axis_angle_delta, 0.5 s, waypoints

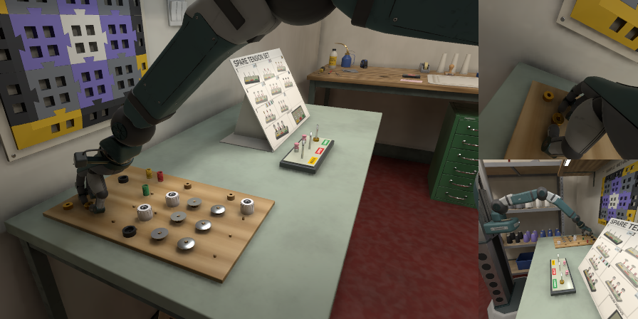R 807 -2 5, 10 25 -96, 92 -38 -1, 15, tips 17 26 106, 18 68 108, 6 43 74. Base. Camera 316 395 375, 32 -85 -42, -93 -36 0

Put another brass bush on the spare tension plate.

position: 0.0 0.0 -0.2; gripper: 0.6; thumb: 0.0 0.5 0.0; index: 0.0 -0.7 0.0; middle: 0.0 0.0 -0.1
base: 0.0 0.0 0.0
